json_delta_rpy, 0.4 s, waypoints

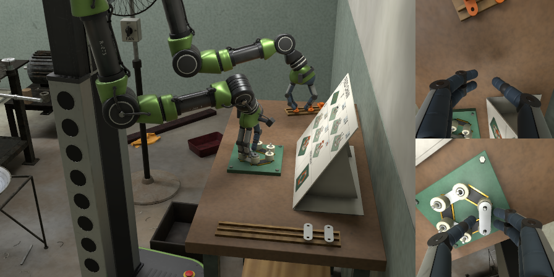R 425 58 62, 0 0 -100, -22 -98 0, 30, tips 0 -24 146, 12 24 147, -12 22 146. L 520 381 96, 0 0 -100, 100 0 0, 25, tips 0 22 145, 12 -20 146, -12 -21 147. Base. Camera 825 -1350 820, -32 84 -44, 94 35 -3

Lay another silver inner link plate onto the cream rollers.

{"right": {"position": {"x": 23.0, "y": -37.8, "z": 35.1}, "rotation": {"roll": 0.0, "pitch": 0.0, "yaw": -5.7}, "grip": 0.26, "thumb": {"thumb_x": 0.0, "thumb_y": -1.9, "thumb_z": -0.1}, "index": {"index_x": 0.0, "index_y": -0.2, "index_z": 0.0}, "middle": {"middle_x": 0.0, "middle_y": 1.9, "middle_z": 0.0}}, "left": {"position": {"x": -0.1, "y": 0.1, "z": 0.0}, "thumb": {"thumb_x": 0.0, "thumb_y": 0.2, "thumb_z": 0.1}, "index": {"index_x": 0.0, "index_y": 0.4, "index_z": 0.1}, "middle": {"middle_x": 0.0, "middle_y": 0.1, "middle_z": 0.1}}}
